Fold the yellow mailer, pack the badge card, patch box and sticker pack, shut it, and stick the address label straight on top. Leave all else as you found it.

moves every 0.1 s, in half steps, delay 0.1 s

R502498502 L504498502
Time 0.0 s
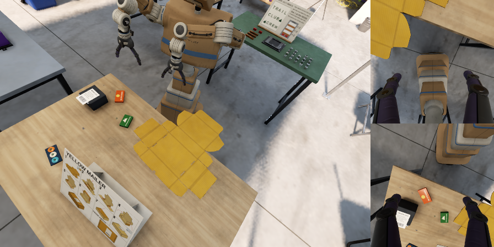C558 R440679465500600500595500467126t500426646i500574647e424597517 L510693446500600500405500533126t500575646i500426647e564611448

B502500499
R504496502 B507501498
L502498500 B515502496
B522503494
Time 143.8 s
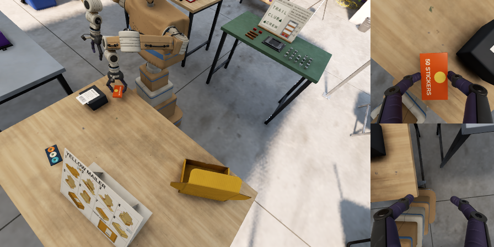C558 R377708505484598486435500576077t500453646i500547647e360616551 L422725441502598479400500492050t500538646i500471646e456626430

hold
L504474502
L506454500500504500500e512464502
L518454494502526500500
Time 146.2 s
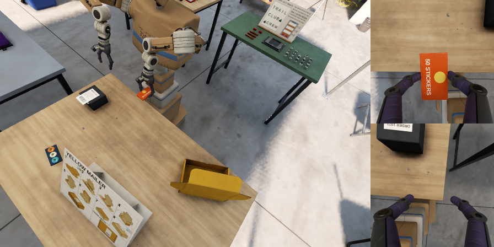C558 R399708480488598483419500559077t500453646i500547647e369616525 L473708426488598483419500558050t500538646i500471646e516609417

B485524564
B487521555
Lt500483497i500525492 B491516541
B495510525
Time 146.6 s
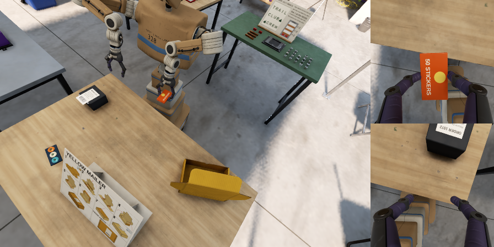C558 R419708465490598482410500544077t500453646i500547647e383616503 L501708425490598481410500544050t500538646i500471646e547609423

B498504512
B502500509
B507498516
B511497527
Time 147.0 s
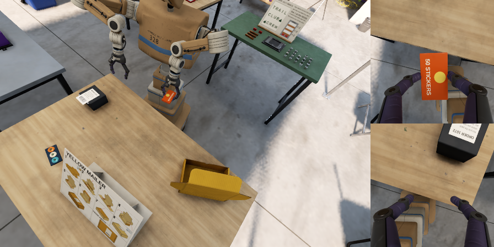C558 R423708461492598481408500540077t500453646i500547647e387616497 L506708425492598481408500540050t500538646i500471646e555609426

B514496538
B518496548
B521496557
B524496565
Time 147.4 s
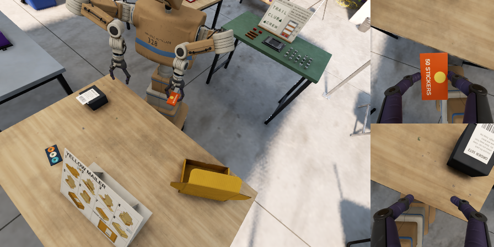C558 R427708447494598480404500529077t500453646i500547647e387616481 L514708421494598480404500528050t500538646i500471646e561609428

B527495572
B528495576
B530495580
B531495583
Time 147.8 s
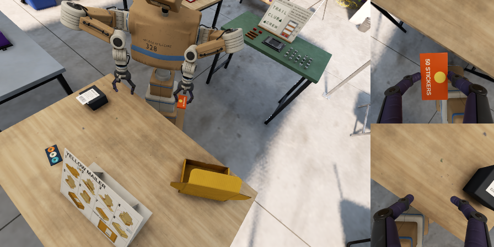C558 R438708424498598479400500508077t500453646i500547647e392616450 L529708416498598479400500508050t500538646i500471646e573609433

B531495584
B531495584
B530495580
B529495577
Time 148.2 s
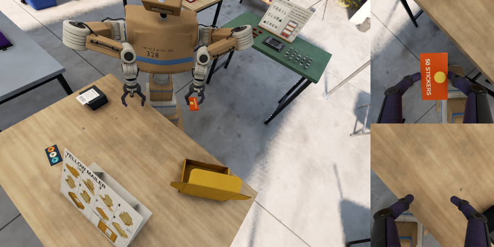C558 R457708401503598480401500484077t500453646i500547647e406616415 L548708416503598479401500484050t500538646i500471646e586609442

B527495573
B524495567
B521496559
B519497551
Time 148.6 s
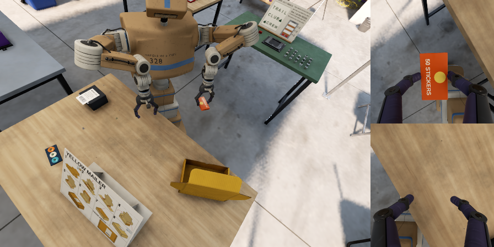C558 R477708385507598481407500464077t500453646i500547647e425616388 L563708418507598480407500464050t500538646i500471646e595609452

B516497542
B512497531
B507498520
B503499510
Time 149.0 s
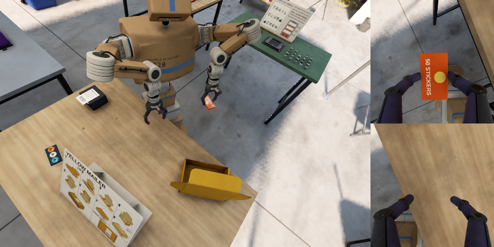C558 R489708379509598482411500454077t500453646i500547647e439616374 L571708421510598481411500454050t500538646i500471646e600609459

hold
hold
hold
hold
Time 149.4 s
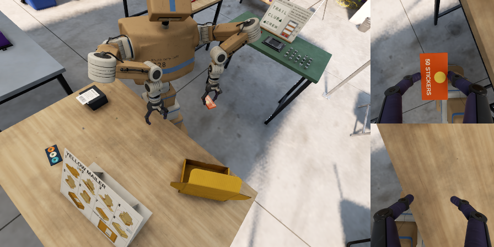C558 R490708379510598481412500453077t500453646i500547647e441616372 L571708422510598481412500453050t500538646i500471646e600609460

Rt500497501i500503501
Rt500489502i500511501
Rt500483502i500520501
Rt500480500i500523499
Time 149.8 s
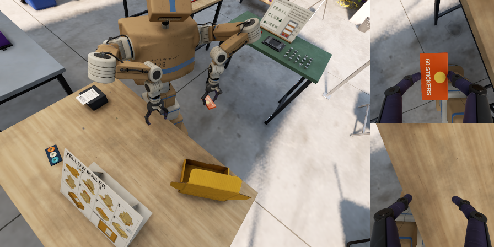C558 R490708378510598482412500453090t500446648i500553648e441616372 L571708421510598482412500453050t500538646i500471646e600609460

Rt500483498i500518498
hold
hold
Rt500498499i500501500
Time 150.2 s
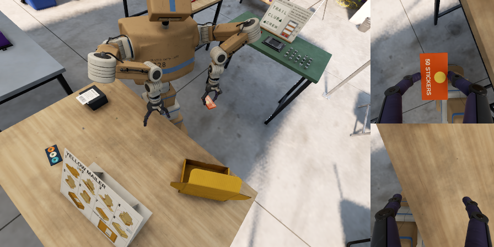C558 R490708378510598482412500453126t500427646i500573647e441616372 L571708421510598482412500453050t500538646i500471646e600609460

R498494502500502500500t500503500i500496500
R490466496502520496500t500513500i500487500
R478428488504546490500e454450522
R470406484506560488500t500511500i500489500e438436531 Li500526491
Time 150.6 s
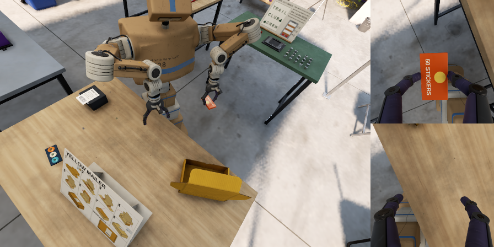C558 R489704378510598482407502462115t500434647i500566647e439614373 L571708421510598482412500453050t500538646i500471646e600609460

R468404484506564488500t500507500i500489500e438446531
R468414482508564488500t500505500i500488500e444452535
R468424480508564488500t500505500i500489500e448460535
R468432478508564488500t500505500i500489498e454474528
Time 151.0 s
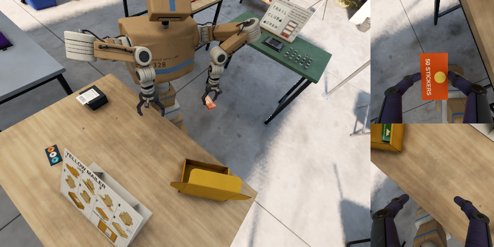C558 R483686373511598482401512507092t500443646i500552647e425602380 L571708421510598482412500453050t500538646i500471646e600609460

R464436478508566488500t500507500i500489495e458474532
R464448478508564490500t500508499i500495498e464478528
R462458476506564490500t500508499i500496496e466492518
R460470474506562490500t500508496e468504508
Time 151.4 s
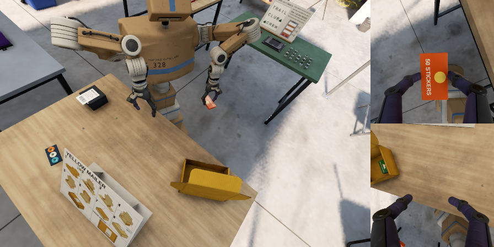C558 R475674368511598482417519552073t500452646i500541644e415597386 L571708421510598482412500453050t500538646i500471646e600609460

R458478474506562488500t500498501i500496499e468510504
R454488472506564488500t500504501i500491498e468512502
R452496471508564490500t500503498i500500499e470506508
R448508469508564490500t500509498i500495499e468512508
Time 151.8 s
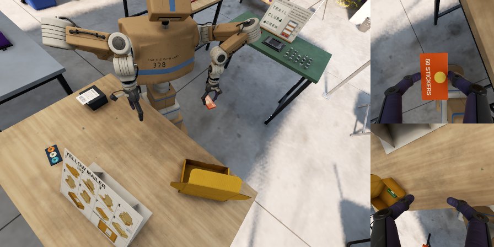C558 R466670362511598482450521584064t500456646i500536641e407598388 L571708421510598482412500453050t500538646i500471646e600609460

R444518467506564488500t500510498i500491499e462524500
R438532465506564488500t500499498i500504500e456538494
R432542465506562490500t500497497i500506501
R422556463506564490500i500509501
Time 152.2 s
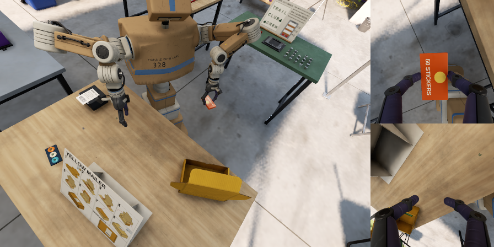C558 R454676354512598483495518598054t500463643i500533641e398603388 L571708421510598482412500453050t500538646i500471646e600609460

R418562461506562490500
R408572461506558490500
R404576463506554492500
R402576467504548492500
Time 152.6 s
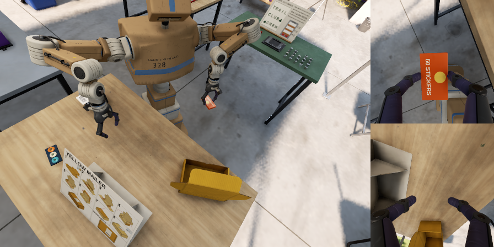C558 R436690346512598484538511592064t500460641i500540641e386617388 L571708421510598481412500453050t500538646i500471646e600609460

R400574469502544494500
R394572471502538494500
R392566473502534496500
R388558475502528498500e474560520
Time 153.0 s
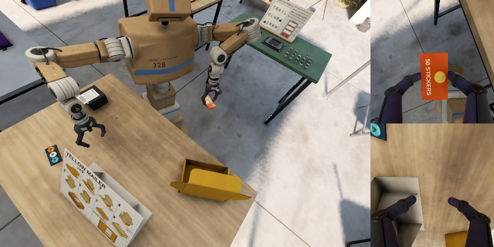C558 R415706339513598484564504576064t500459641i500540641e376633392 L571708421510598481412500453050t500538646i500471646e600609460

R382552477502526498500
R380540481500520498500
R372530483500518500500
R372518487500514500500
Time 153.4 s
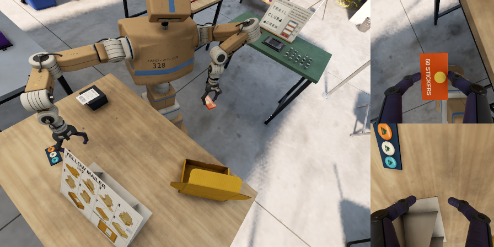C558 R390717334513598484577500564064t500459641i500540641e371644396 L571708421510598481412500453050t500538646i500471646e600609461

R374508487498510502500
R382498489498506502500
R394492493
R410488493498502502500e563488431
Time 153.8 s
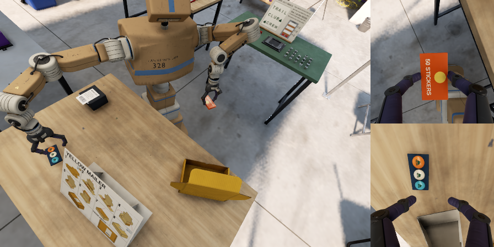C558 R365720332514598484581498558064t500459641i500540641e373643394 L571708421510598481412500453050t500538646i500471646e600609461

R446486493498500504500e553500445
R482490494e526504472
Re506500494
R502494502
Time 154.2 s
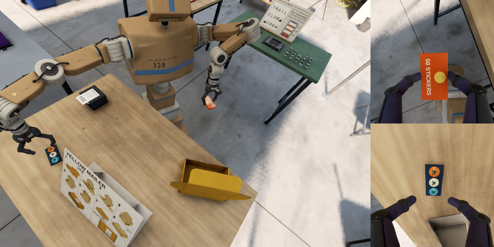C558 R355719331512598484582499558064t500459641i500540641e382642384 L571708421510598482412500453050t500538646i500471646e600609460

hold
hold
hold
hold
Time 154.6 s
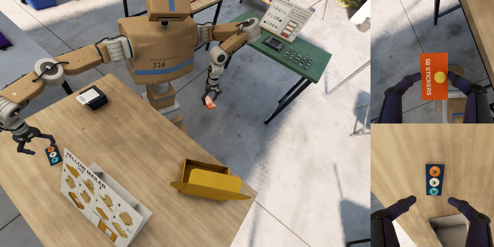C558 R355718331512598484582500558064t500459641i500540641e381641385 L571708421510598482412500453050t500538646i500471646e600609460

R504494504
R508492504
hold
hold
R502496504
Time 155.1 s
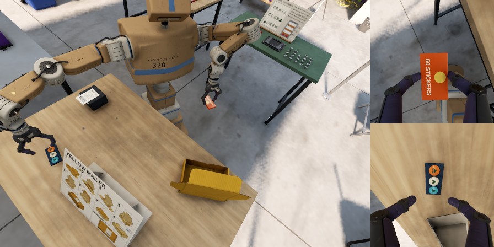C558 R356718330512598484582500558064t500459641i500540641e381641385 L571708421510598482412500453050t500538646i500471646e600609460

hold
R502502504
R506530506
R508558508498498500500e486534512
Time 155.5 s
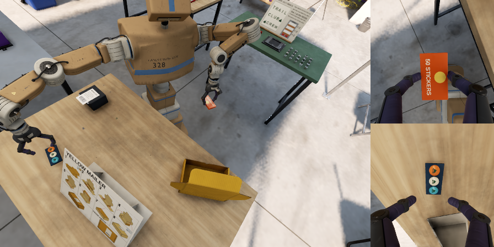C558 R356718330512598484582500558064t500459641i500540641e381641385 L571708421510598482412500453050t500538646i500471646e600609460

R506572508e490542508
R502572506e496538504
R502560504
R504542504
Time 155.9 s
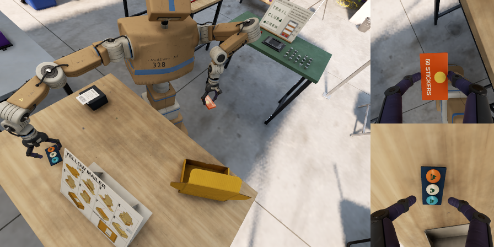C558 R357733331512598483581500559064t500459641i500540641e379648387 L571708421510598482412500453050t500538646i500471646e600609460

R502520504
hold
hold
hold
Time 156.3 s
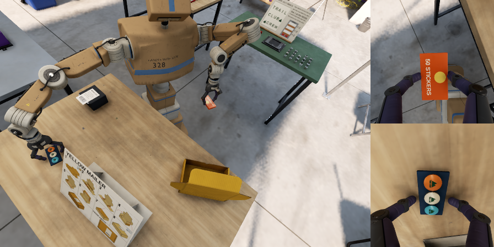C558 R357739331512598483581500559064t500459641i500540641e379651387 L571708421510598481412500453050t500538646i500471646e600609461

hold
R502500504t500502498i500495493
R502506504t500505494
R502508504i500495493
R502510504i500496494
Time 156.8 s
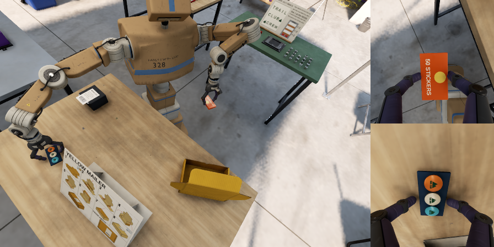C558 R357740331512598483581500559057t500461637i500535635e379651387 L571708421510598482412500453050t500538646i500471646e600609460

R504508502t500502498i500495496
R504510504t500502499i500495497
Rt500503498i500495499
Rt500505497i500501500
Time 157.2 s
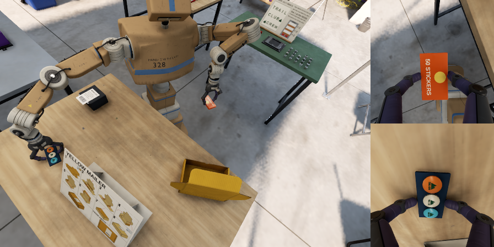C558 R356741330511598482581502559051t500463632i500530631e379652387 L571708421510598482412500453050t500538646i500471646e600609460

Rt500506498
Rt500505502i500494499
R506492506i500492498
R506482508t500503503
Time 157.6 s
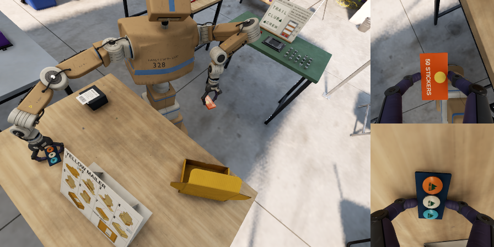C558 R356742331512598482581501559049t500465631i500530630e379653387 L571708421510598482412500453050t500538646i500471646e600609460

R506472506t500504501
R502460504t500504499
R504444504t500506497i500494499
R504434504t500507496i500493498
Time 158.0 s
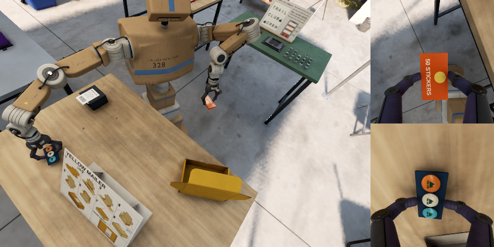C558 R356736331512598483581500559046t500465634i500528630e378650388 L571708421510598482412500453050t500538646i500471646e600609460

R504454506
Rt500507497i500490497
hold
R502496504t500508497i500488496
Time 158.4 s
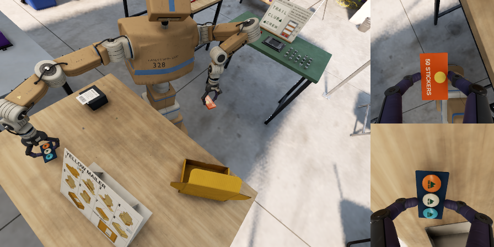C558 R357729331512598483581500559047t500466633i500529631e378647388 L571708421510598482412500453050t500538646i500471646e600609461

R502492504
R502472502t500510497i500486495
R508458506
R536468516502500498500t500511496i500485494
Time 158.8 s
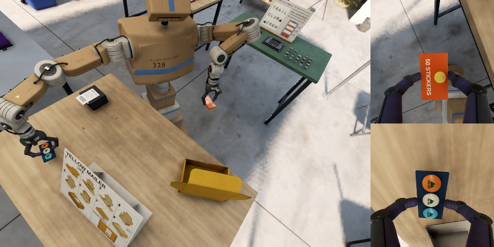C558 R356726331512598483581500559047t500466633i500529631e379646387 L571708421510598482412500453050t500538646i500471646e600609461

R562488527i500484494
R574496531500502500500t500512495i500483493
R590500535
R614502541500502500500
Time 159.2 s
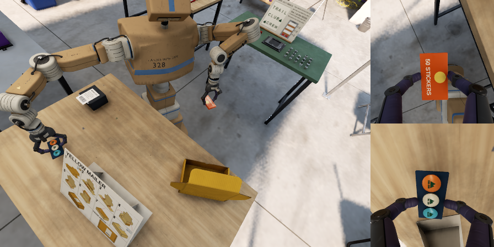C558 R369724335512598483582500558047t500466633i500529631e371646397 L571708421510598482412500453050t500538646i500471646e600609461

R630502547500502498500
R632498547500504498500 Lt500484498i500526490
R632494545
R636490541502504496500
